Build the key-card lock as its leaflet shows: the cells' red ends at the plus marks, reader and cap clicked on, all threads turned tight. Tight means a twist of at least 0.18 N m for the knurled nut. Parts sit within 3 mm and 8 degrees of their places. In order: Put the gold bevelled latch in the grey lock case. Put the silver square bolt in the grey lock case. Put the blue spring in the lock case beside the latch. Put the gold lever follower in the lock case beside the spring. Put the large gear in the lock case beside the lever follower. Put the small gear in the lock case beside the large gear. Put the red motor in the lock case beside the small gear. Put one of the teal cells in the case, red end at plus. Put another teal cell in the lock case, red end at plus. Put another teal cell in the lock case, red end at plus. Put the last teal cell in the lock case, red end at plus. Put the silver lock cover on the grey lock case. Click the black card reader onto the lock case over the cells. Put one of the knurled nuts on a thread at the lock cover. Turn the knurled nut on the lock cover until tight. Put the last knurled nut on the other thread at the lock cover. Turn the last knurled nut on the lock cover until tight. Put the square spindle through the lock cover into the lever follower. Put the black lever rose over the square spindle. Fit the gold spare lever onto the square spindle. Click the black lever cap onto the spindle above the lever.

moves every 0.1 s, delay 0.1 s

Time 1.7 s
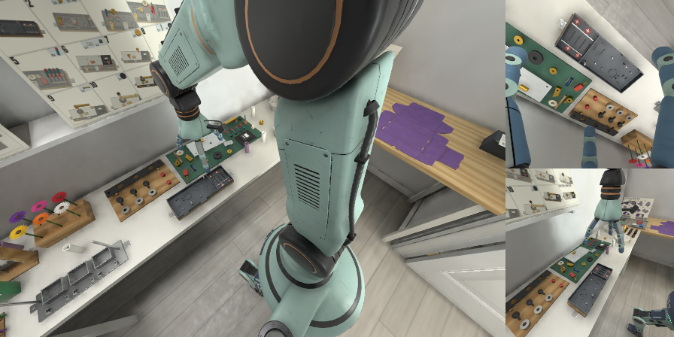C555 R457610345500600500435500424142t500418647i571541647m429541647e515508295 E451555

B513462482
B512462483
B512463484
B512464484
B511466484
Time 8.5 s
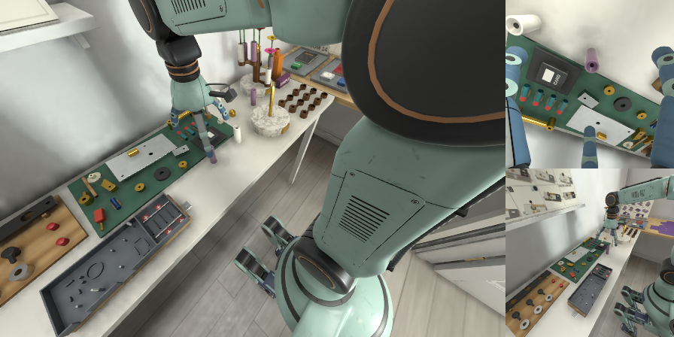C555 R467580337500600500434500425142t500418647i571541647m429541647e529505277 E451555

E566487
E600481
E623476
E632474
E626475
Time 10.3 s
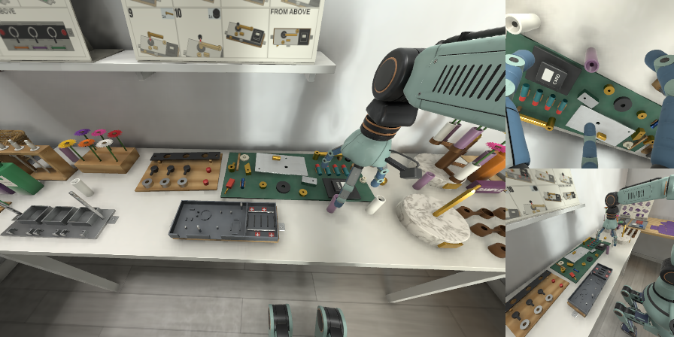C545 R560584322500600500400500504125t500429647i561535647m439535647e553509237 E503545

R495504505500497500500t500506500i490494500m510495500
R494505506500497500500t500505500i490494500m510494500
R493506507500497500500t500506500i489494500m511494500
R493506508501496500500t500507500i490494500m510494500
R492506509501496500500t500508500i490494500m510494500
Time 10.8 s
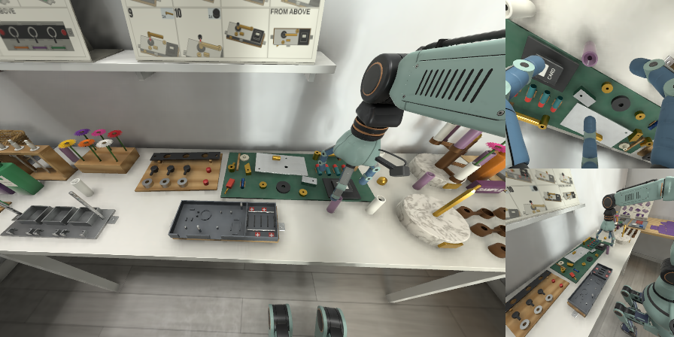C545 R557586326500600500400500498097t500439646i547527647m453527647e553509241 E503545

R490507509500496500500t500509500i490494500m510494500
R490508509500495500500t500509500i490494500m510494500
R489507509500494500500t500509500i490494500m510494500
R488507509500494500500t500511500i490494500m510494500
R488508510500494500500t500512500i489494500m510494500
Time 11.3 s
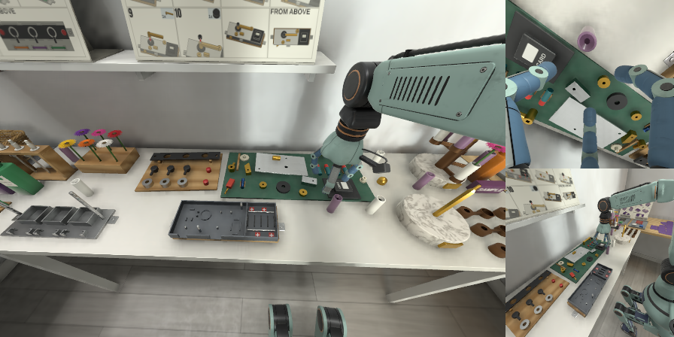C545 R552590331500600500401500489065t500453647i532518647m468519647e553511246 E503545

R487508510500494501500t500512500i489494500m510494500
R486508510500494501500t500512500i495497500m505497500
R484508510501494500500t500512500i496498500m505497500
R484508510501493500500t500506500m501499500
R483507511500493500500t500505498i489494496m510494496
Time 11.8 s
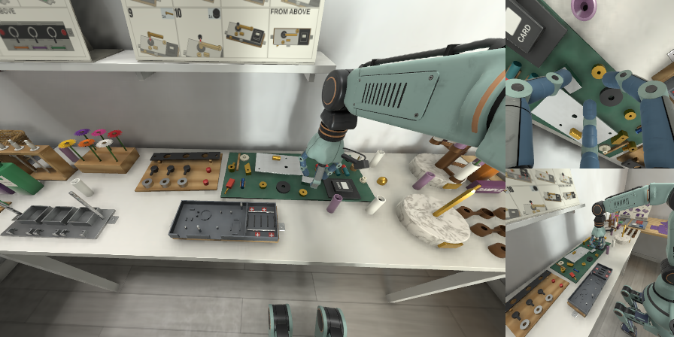C545 R544595336500600500403500477036t500472647i522512647m478512647e552513252 E503545

R483507511500493500500t500504500i499499500m501499500
R482507510500493500500t500508498i492495496m509495496
R481507509501493501500t500502501i504502502m497502502
R480507510501493501500t500504499i495497498m505497498
R480506509500493500500t500498501i505503502m495503502
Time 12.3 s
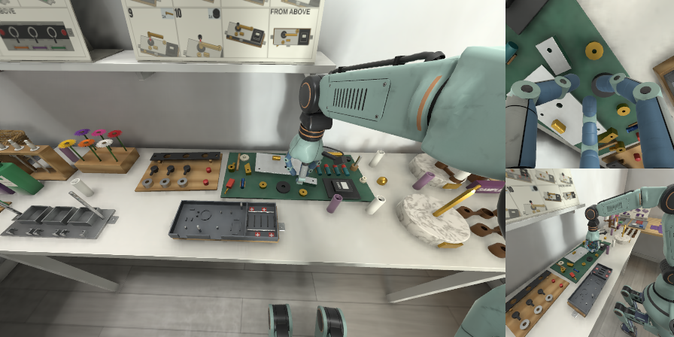C545 R534598342500600501407500464023t500478646i516509645m484509645e550516259 E503545

R479505509500493500500t500499501
R478505509501493500500
R478505509501494500500
R478504508501494501500
R478504508501494501500
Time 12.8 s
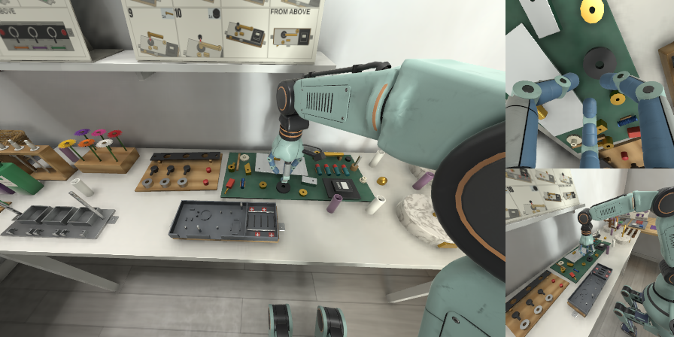C545 R522601346500600501412501453029t500477647i520511646m480511646e546519265 E503545

R478504508501494500500
R477503508501494500500
R478503508501494500500
R479502508501495500500
R479503508501495500500
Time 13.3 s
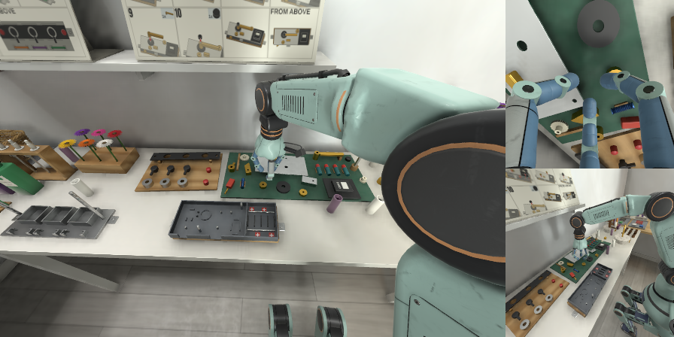C545 R510603351500600502418502443030t500477647i520511646m480511646e541523271 E503545

R480502508501496500500
R481502508500496501500
R482503508500496501500
R484503509500497500500
R486502509499498500500
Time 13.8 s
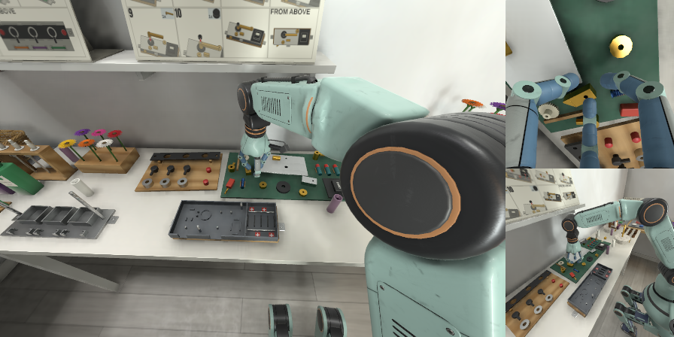C545 R500604355500600503422502437030t500477647i520511646m480511646e536528276 E503545

R489502509499498500500
R492502509499499500500
R494502507498499500500
R497502504
hold
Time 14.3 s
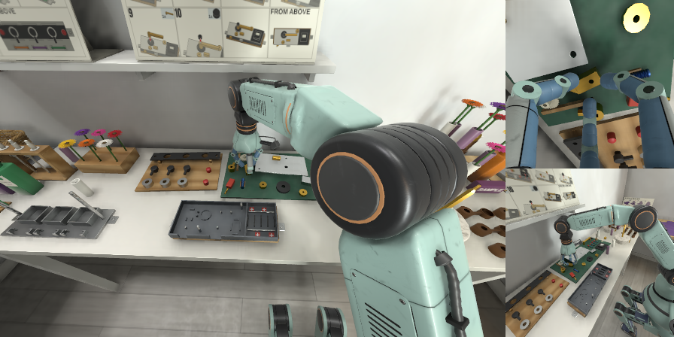C545 R495605359500600500424500435030t500477647i520511646m480511646e532534282 E503545

hold
R500501499
R500504498
R500506498
R500507499
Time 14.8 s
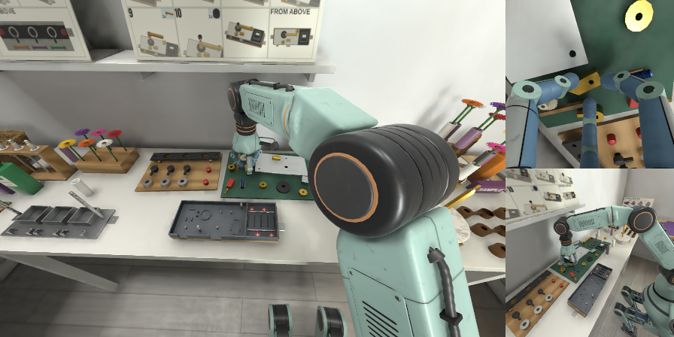C545 R495607359500600500424500435030t500477647i520511646m480511646e532533281 E503545

R500507500
R500506500
R500505500
R500503500
R500502500
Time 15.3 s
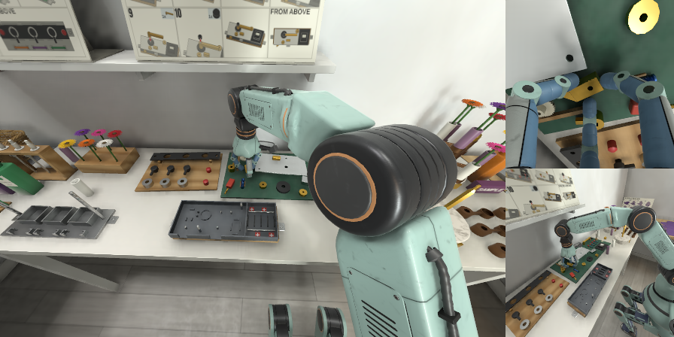C545 R495610359500600500424500435030t500477647i520511646m480511646e532534282 E503545

hold
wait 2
Rt500505500i496498500m504498500
hold
Rt500503500m504498500
Rt500499500i501501500m504498500
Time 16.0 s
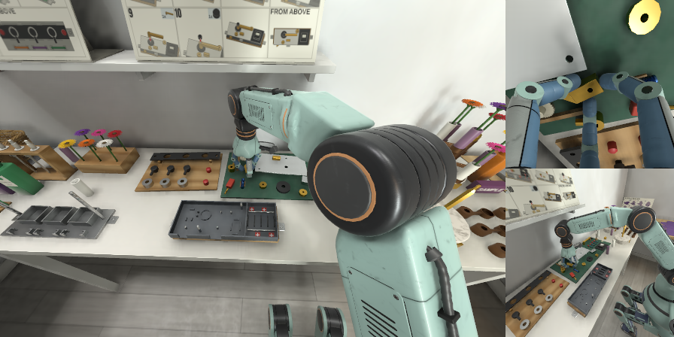C545 R495610359500600500424500435024t500481647i517510647m483510647e532534282 E503545

Rt500505498i495497498m504497498
Rt500509496i490494495m509494495
Rt500511495i488493494m510494494
Ri490494495
Rt500509496m509493495
Ri492495496
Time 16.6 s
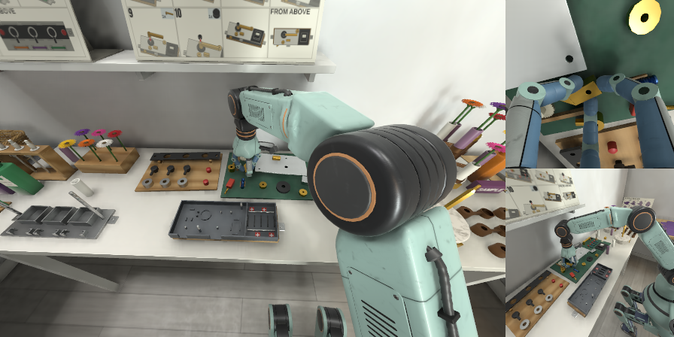C545 R495610359500600500424500435019t500482646i515509645m485510646e532534282 E503545

Rm508492495
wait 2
R500497500
R500495500
R500493500
R500491499501501500500
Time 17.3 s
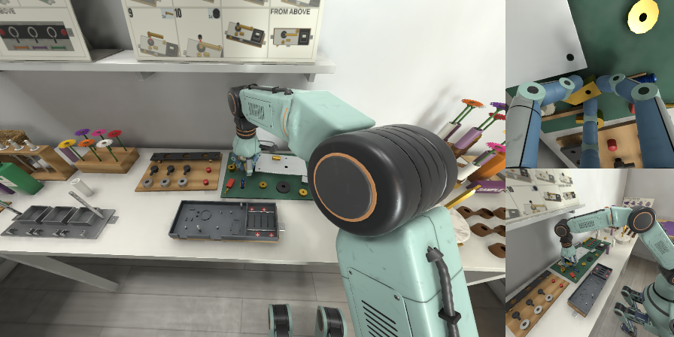C545 R495608359500600500424500435019t500482646i514509645m485509646e532533281 E503545

R500492494501503500500i493495496m508491495
R499495489502506500500t500510496i491494496m509490494
R498496485502511500500t500512495i490493495m511489493
R497494483502516500500t500513494i489492494m513489492
R495493482501522501500
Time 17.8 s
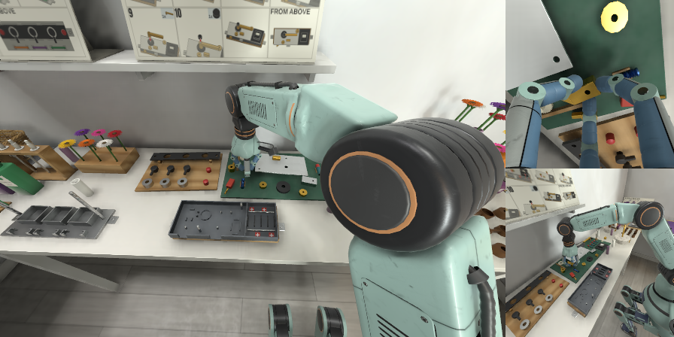C545 R494605353500600503415502448018t500482646i514508645m485508646e534528275 E503545

R491492481500527501500
R488492481500531501500m513489492
R487493481499534501500
R485492480499538502500
R483492479499541502500
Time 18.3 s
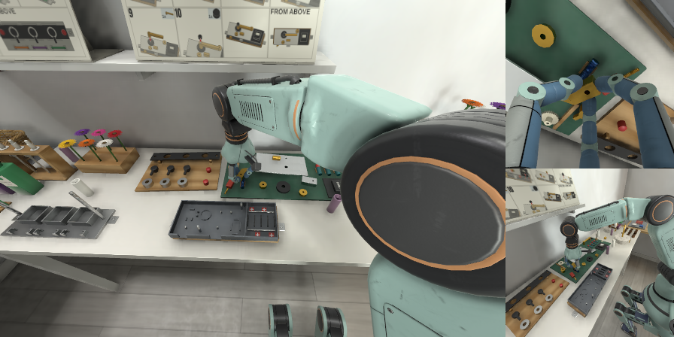C545 R488601342500600503400500506018t500482646i513508645m485508646e535523269 E503545

R482492479499543501500
R481493479499544501500
R479493479499545501500i491493495m513488492
R479493478499547501500
R479494478499548501500
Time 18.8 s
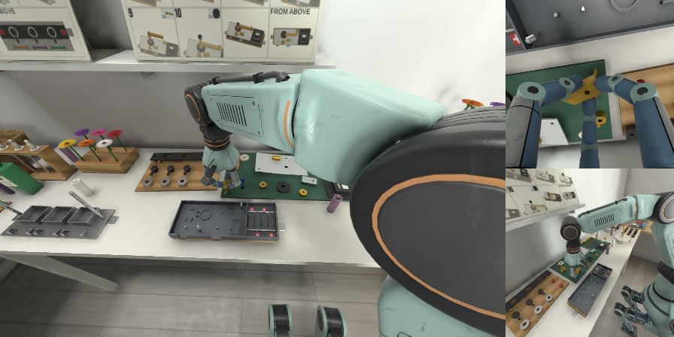C545 R477597331501600502438499578018t500482646i513508645m485508646e533521265 E503545

R479495478499547501500
R479495478499546501500
R479496478500546501500
R481497478500544501500
R482498478499542501500t499514493m513488491
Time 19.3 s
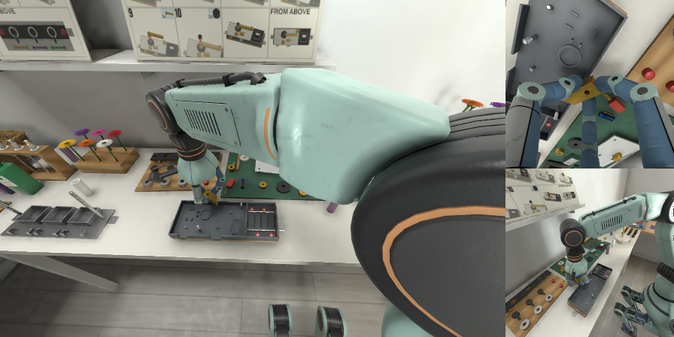C545 R466595318500600501519499598018t500482646i513508645m485508646e530520261 E503545

R483500479499539501500
R484502479500536500500
R486503479500533500500
R488504480500529500500t499513494i492494496
R490505483500524501500
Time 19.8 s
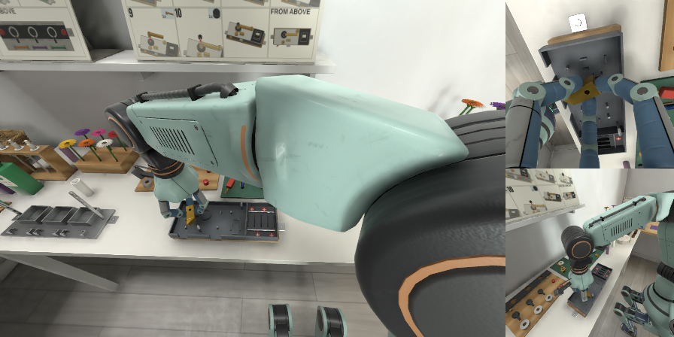C545 R458596307500600500575499566018t500482646i514508645m485508646e528519258 E503545

R492506486499519501500
R494506489499513500500
R496506492500508500500
R498504496t499514493i493494496m512487491
R500501499500501500500
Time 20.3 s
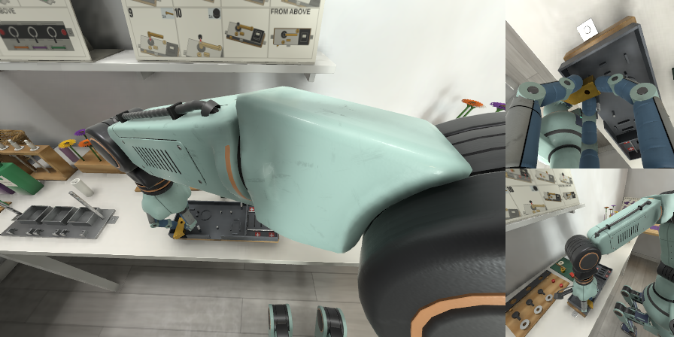C545 R455599302500600500588500548018t500482646i514508645m485508646e528519257 E503545

R500500500
hold
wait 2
R501501501497500502500
R502502503495500503500
R502502503
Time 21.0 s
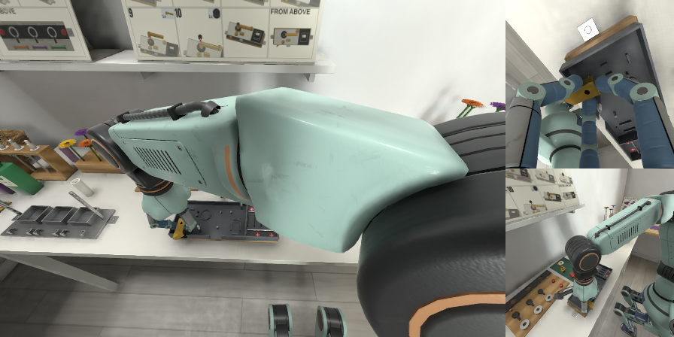C545 R455600302498600497588503548018t500482646i514508645m485508646e528519258 E503545

R501503501499500501500
R500505500
R500505500t499514494i494494497m513487491
R500505500
R500504500
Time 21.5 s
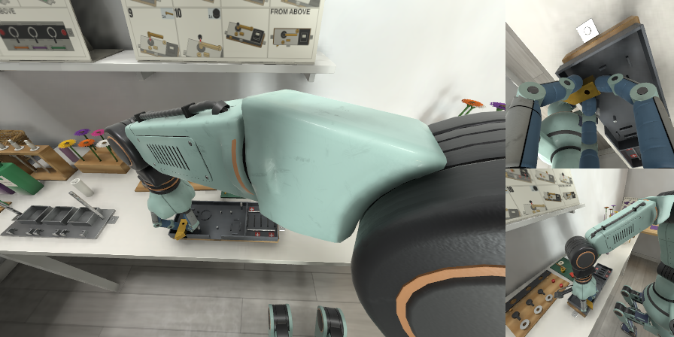C545 R455602302497600496588505547018t500482646i514507645m485508645e528519259 E503545

R500504500
R500505500
hold
R500502500
hold
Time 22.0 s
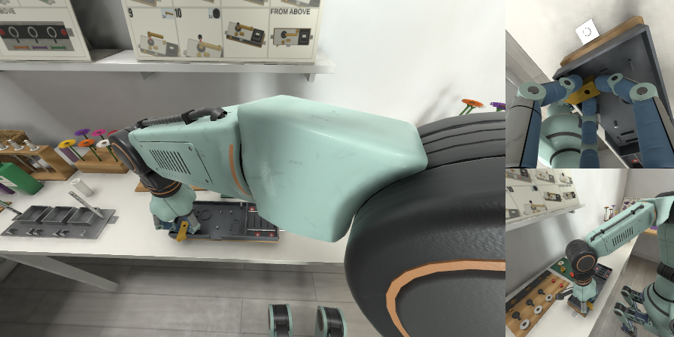C545 R455604302497600496588505547018t500482647i514507646m485508645e527519259 E503545

Rt499514493i495495497m512486491
hold
hold
Rt499507497i497497499m507493496
Rt500500501i499500500m501500500
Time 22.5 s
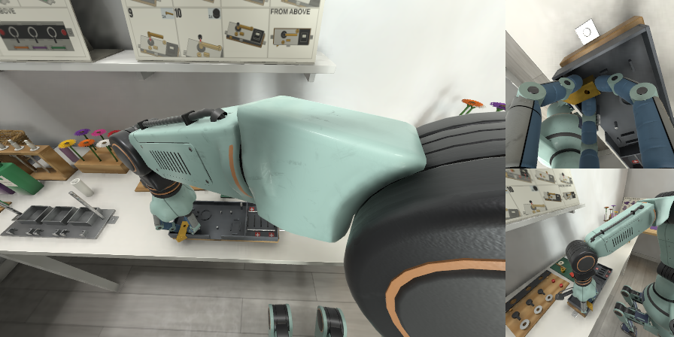C545 R455604302497600496588505547018t500481647i514507646m484508646e527519259 E503545

Rt500498500i502501500m498501500
Rt500496500i504502500m496502500
Rt500497499
hold
hold
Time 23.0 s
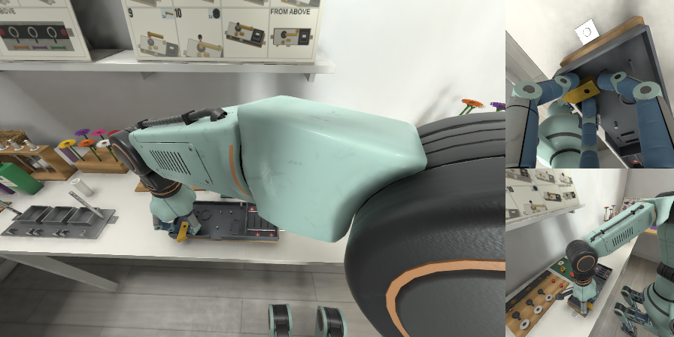C545 R455604302497600496588505547028t500477647i518510646m480510646e527519259 E503545

hold
R500498500
R500494500
R500491500
R500490500i501501500
R500493500m500501500
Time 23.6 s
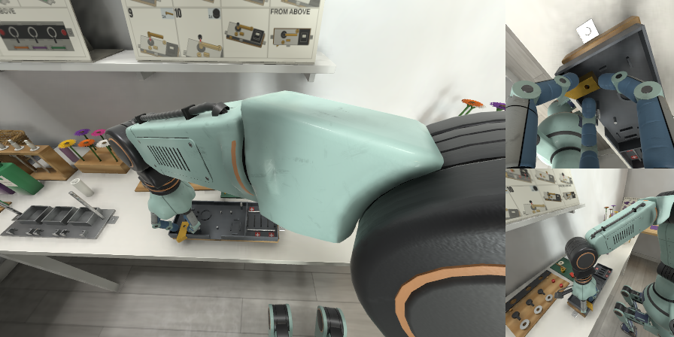C545 R456601302497600496588505547028t500477647i518510646m480510646e528519258 E503545

R500497500i501502500
Ri501501500
hold
Rm499501501
R503498503500501499500t500493500i507504501m494504501
R507493507500502499500
R514490511500503499500i505503500m495503500
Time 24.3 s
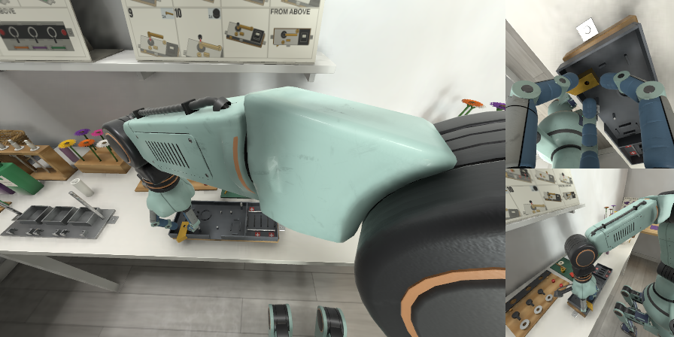C545 R456599303498600496588504546036t500473647i522513647m477513647e529519258 E503545

R522490514501505499500
R529492516501506499500
R535494518501508499500
R540495519501510498500
R544497520501511498500
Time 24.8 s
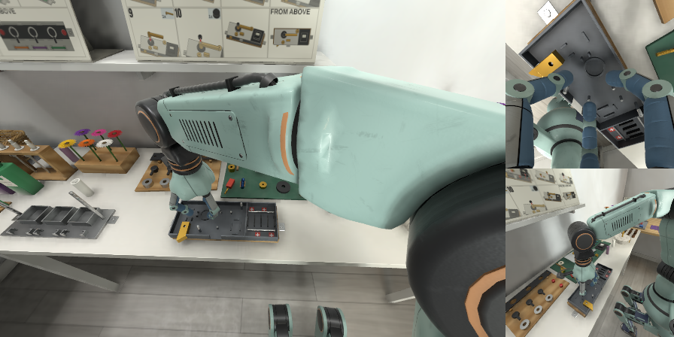C545 R471595312498600497593503536044t500470647i526515646m474515647e537516257 E503545

R547499522501512499500
R551501523501512499500
R552503523501512499500
R552505524501513499500
R553506525501514499500
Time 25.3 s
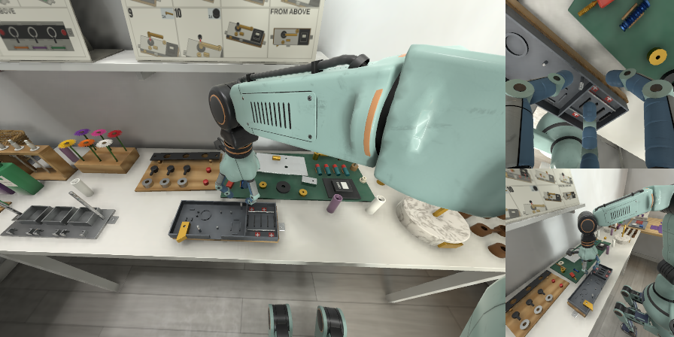C545 R498596324499600498599501514044t500470647i526515646m474515647e546514254 E503545

R553507524501513499500
R551507523501512498500
R550508523501512498500
R547509522500511499500
R544509521500510499500
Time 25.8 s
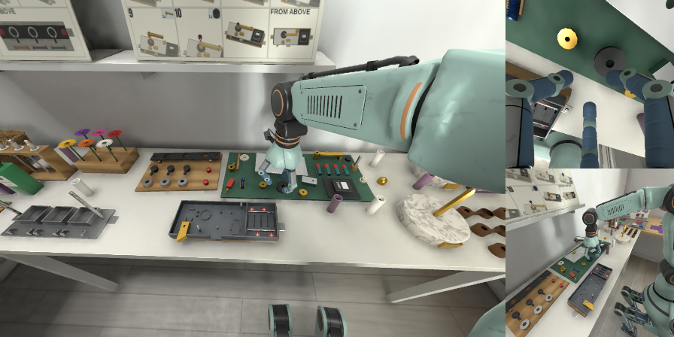C545 R526599337499600499599500490044t500470647i526515646m474515647e550515257 E503545

R539508519501509499500
R534507516501508499500
R528506513501506499500
R522505511
R515503507500502500500
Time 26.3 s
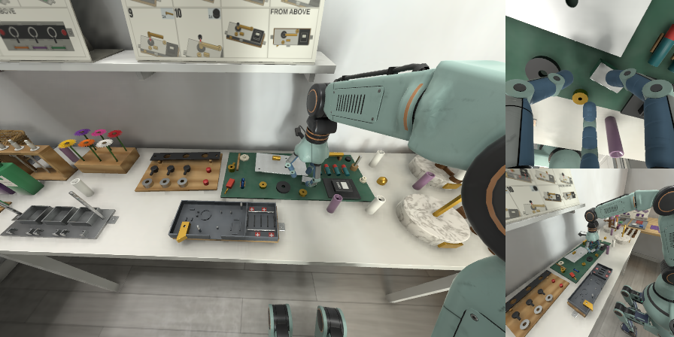C545 R545603346500600500597500475044t500470647i526515646m474515647e552518263 E503545

R506501503500501500500
hold
hold
hold
R500503499
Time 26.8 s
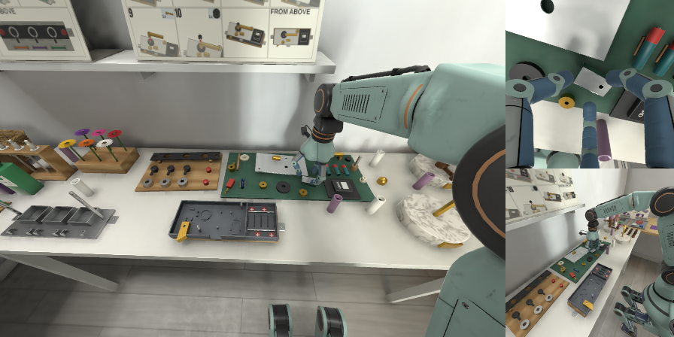C545 R547604347500600500597500475044t500470647i526515646m474515647e552518264 E503545

R499506498500501500500
R499508499
R500510500
R500510500
R500509500
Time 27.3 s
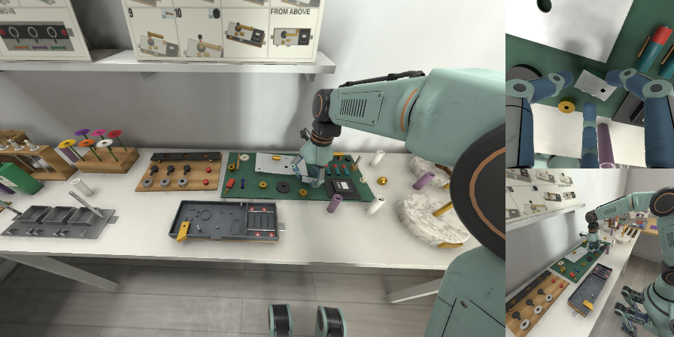C545 R547608347500600500596500474044t500470647i526515646m474515647e552519265 E503545

R500506500
R500504500
hold
R500501500
hold
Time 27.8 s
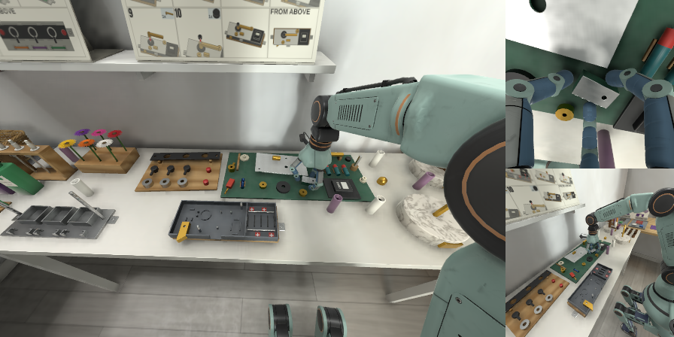C545 R547610347500600500596500474044t500470647i526515646m474515647e552519265 E503545

hold
Rt500505500i496498500m505498500
hold
Rt500505500i496498500m505497500
Rt500505500i496498500m504497500
Rt500505500i496498500m504497500
Rt500501500i499500500m505497500
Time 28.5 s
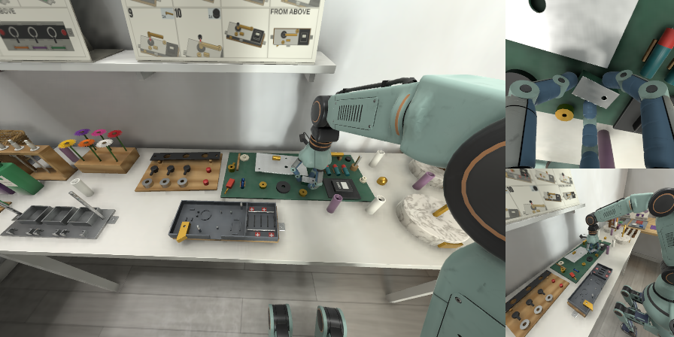C545 R547610347500600500596500474032t500477647i521512647m479512647e552519265 E503545

Rt500504498i494497497m506497497
Rt500509496i488493494m512494494
Rt500511495i485492493m514493492
hold
Rm514493493
Rt500509496
Ri485493493
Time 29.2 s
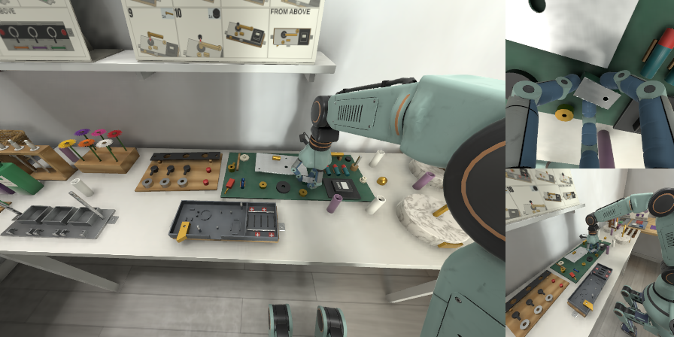C545 R547610347500600500596500474027t500479645i520511646m481510646e552519265 E503545

Rt500509496i484493493m515494493
R500498500t500510496m516494493
R500495500m516494492
R500492500i484492492
R499490499
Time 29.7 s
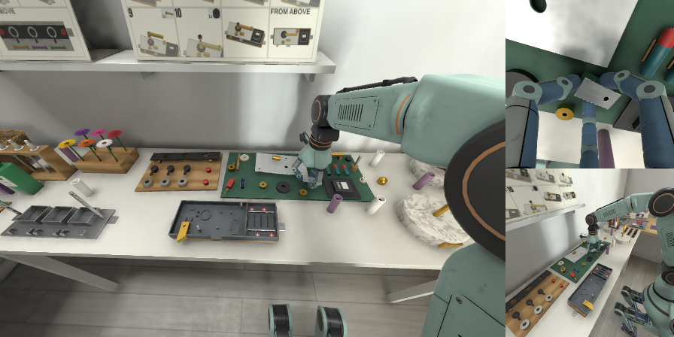C545 R547609347500600500596500474026t500480645i520511646m482510646e552519265 E503545

R494489495500497500500
R487488490500494500500i483493492m516494492
R481488484500489500500
R476488480500484500500
R471488476500479500500
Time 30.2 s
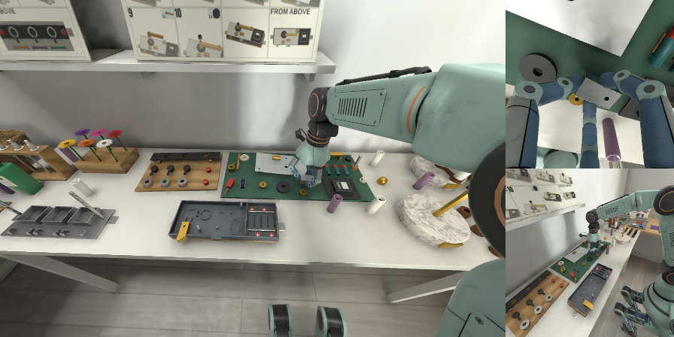C545 R541603341500600500599500486026t500481645i520510646m482510646e551515258 E503545

R467488474500474500500t500508497i482494492m517494492
R463489471499471500500
R461490469499468500500
R459491469499467501500
R458492469499466501500
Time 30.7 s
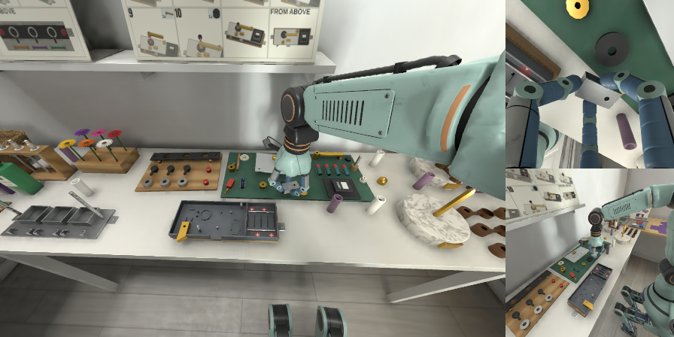C545 R522597326501600500593499538026t500481645i520511646m482510646e551511247 E503545

R457494468499464501500
R457495469499465501500i481495492
R457497470499466501500
R458499472499467501500
R460502475499470501500
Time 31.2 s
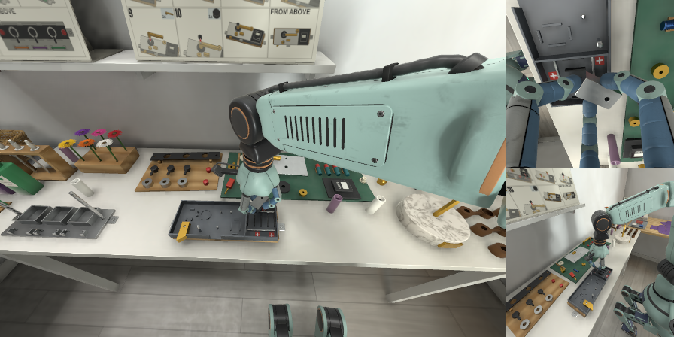C545 R498595309500600500551500586026t500481645i520511646m482510646e551510245 E503545

R462504478499473501500
R466506481499477501500
R471507484500481501500
R476507488500486500500t500507497m518494491
R482507492499492500500
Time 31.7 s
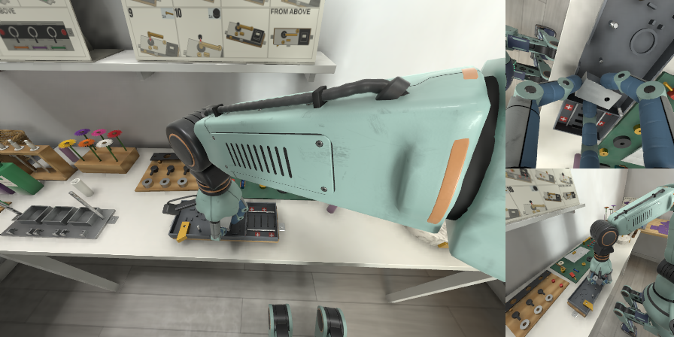C545 R480598298500600500508500600026t500481645i520511646m481510646e546512248 E503545

R490504496499496501500t500505498i481494491m519495491
Rt500504498i481495491m519496491
hold
hold
Rt500503499m519497492
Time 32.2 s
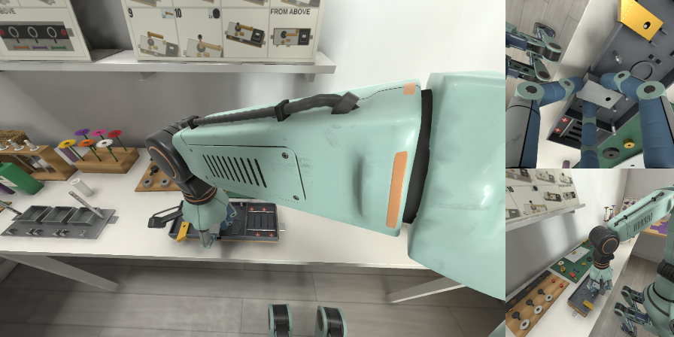C545 R477599297500600499503501600025t500483644i520511646m481510646e544512249 E503545

hold
Ri481495492
hold
R500500500501500500500
R500500497504500500500m519497491
R499500494507499500500t500502499i481495491
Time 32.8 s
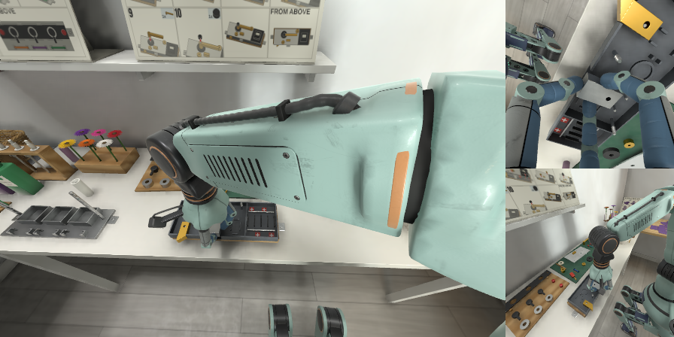C545 R477600297500600500503500600025t500483645i520511646m482510646e545512248 E503545

R500500494507499500500i481496491
R500500496506499500500
R500502498
R499503499
R500504500
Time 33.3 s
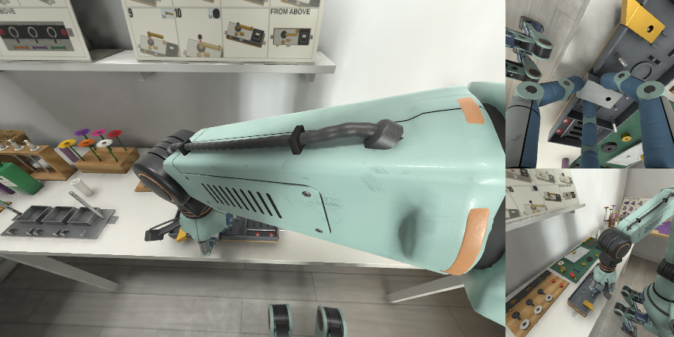C545 R476600295500600510502490600025t500482645i520511646m482510646e547511246 E503545

R501504500t500502499
R501504500
R500505500
R500506500i481496492
R500507500500500499500t500501500
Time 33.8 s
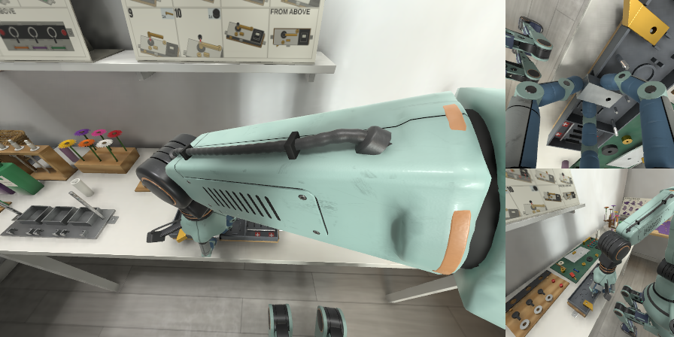C545 R476602295499600510502490600025t500483644i519512645m481511646e547511246 E503545

R500508499m520497491
R499498500500500500500
hold
Ri481496492
hold
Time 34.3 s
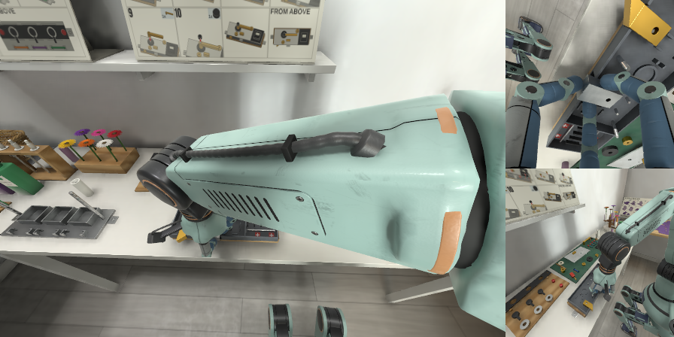C545 R476602295500600510502490600025t500482645i519512645m481511646e547511247 E503545

hold
hold
R500499500
R500498500
R500497500
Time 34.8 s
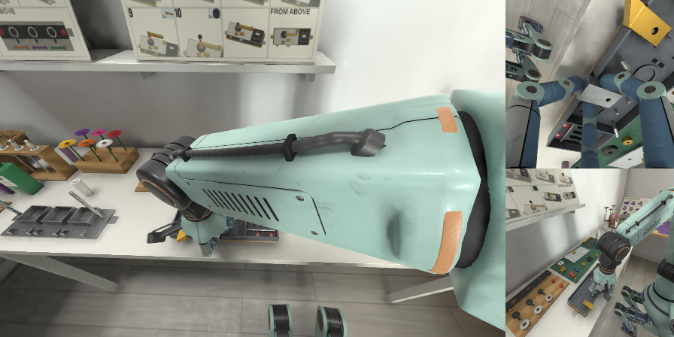C545 R476602295500600510502490600025t500482645i519512645m481511646e547511246 E503545

hold
hold
R500499500
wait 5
R499499499502500498500
R498499498505500495500
